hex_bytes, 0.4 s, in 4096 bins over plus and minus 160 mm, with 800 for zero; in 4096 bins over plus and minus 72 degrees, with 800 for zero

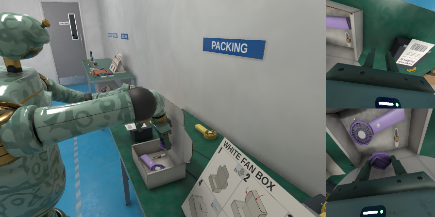R -1 482 781, 19 98 8, -39 0 92, 56. L -140 486 950, 19 98 9, -40 0 91, 30. Base. Camera 605, -1 37 93, 100 2 0

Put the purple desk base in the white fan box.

81480587080080080093F800800800800800800BAD800800800
